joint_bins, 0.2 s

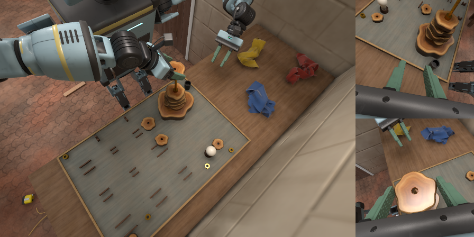R joints 153 28 -114 113 -42 33 -15, 400 41 324, 11 70 -71, 99 -16 0, 80. L joints 140 82 -119 117 -52 58 -50, 416 291 203, 19 -68 -70, -96 -27 0, 36. Torso joints 474. Base. Camera 706 -228 794, -29 29 -91, 64 76 4

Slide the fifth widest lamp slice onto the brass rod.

129 120 126 130 125 119 135 163 128 127 128 128 128 128 128 82 128 128 128 128
